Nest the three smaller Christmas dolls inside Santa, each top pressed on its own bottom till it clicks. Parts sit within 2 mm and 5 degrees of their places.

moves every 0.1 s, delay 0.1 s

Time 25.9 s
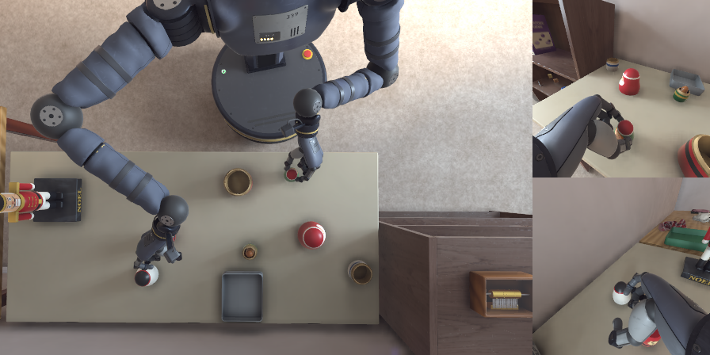C589 R431745194518578440404500471029t516517607i516577608m506543574r490541566l479539560e392684283 L520759258453575454430500571016t515474624i515431625m506457565r490460558l479459553e586764335

L486482469500502500500e484489469
L483487460500503500500m500499499r499499499l500499499e483486467
L481490456500503500500e481485469
L480492455500503500500e480484471
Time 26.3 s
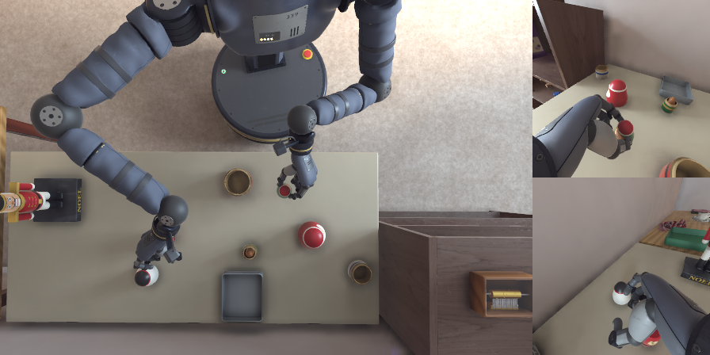C589 R431745194518578440404500472029t516517607i516577608m506543574r490541566l479539560e392684283 L514752244452575455432500573016t515474624i515431625m506456564r490459557l478458551e579760323

L480492455500503500500m500499499r500498499e480483472
L481491455500503500500e480481472
L481489455499503500500e482477472
L481488455499503501500e490468468
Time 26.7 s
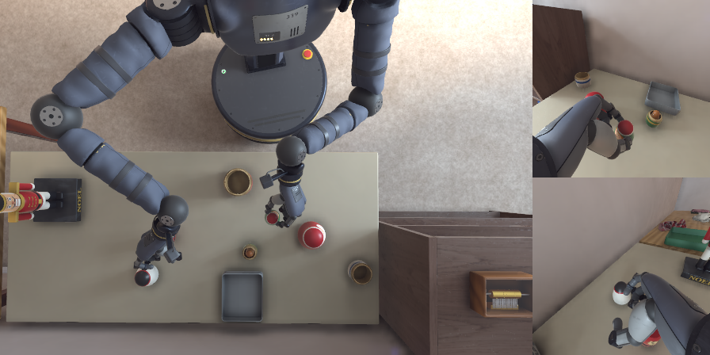C589 R431745194518578440404500471029t516517607i516577608m506543574r490541566l479539560e392684283 L505749225450576458436500577016t515474624i515431625m506455563r490457556l478458551e570753310

L481487456499503501500e497458464
L483489460500503500500e498456467
L485493466e496459473
L488498475500501500500e495470482
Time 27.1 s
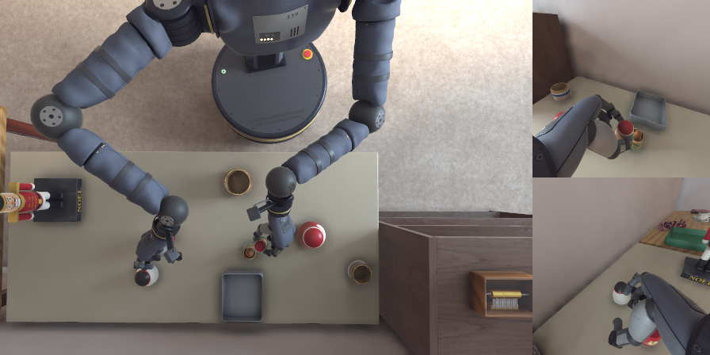C589 R431745194518578440404500472029t516517607i516577608m506543574r490541566l479539560e392684283 L497744207448575460439500579016t515474624i515431625m506455562r490457556l478458551e567737296

L492502485e496483491
L495504493e499491496
L498503498e502494498
L500502500e503496499
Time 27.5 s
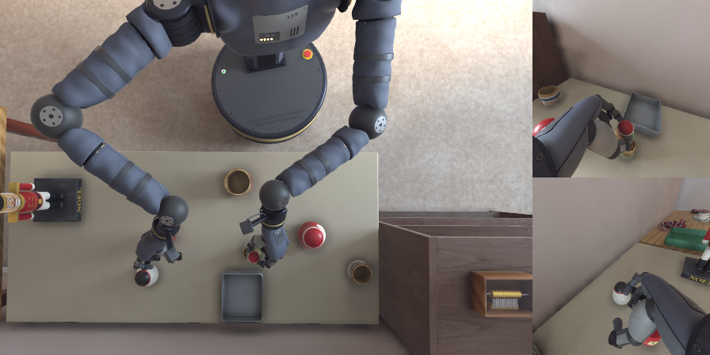C589 R431745194518578440404500471029t516517607i516577608m506543574r490541566l479539560e392684283 L494745202447575460440500580016t515474624i515431625m506455562r490457556l478458551e565727291

hold
hold
hold
L497502500
L493505499e497496498
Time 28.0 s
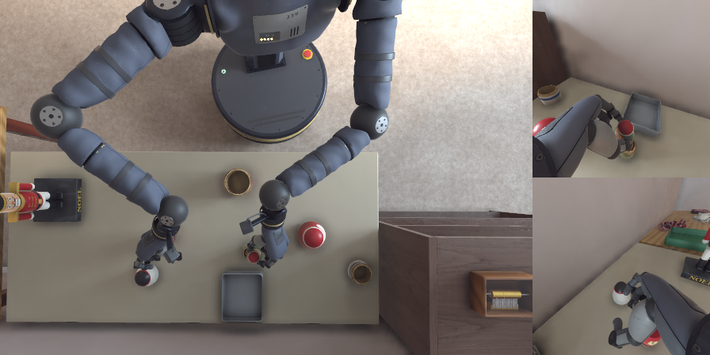C589 R431745194518578440404500471029t516517607i516577608m506543574r490541566l479539560e392684283 L494745202447575460440500580016t515474624i515431625m506455562r490457556l478458551e566726290

L490511499e497493497
L492516499e498493497
L495517500e499497499
L499515500e501499500
